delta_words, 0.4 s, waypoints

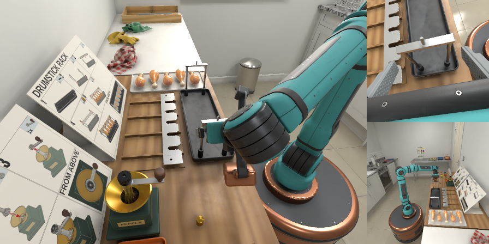R 104 391 419, -9 66 74, 99 0 12, 109. Camera 1394, 1 65 76, 100 -1 0

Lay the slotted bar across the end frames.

R right 2 up 33 near 10 tipaway 0
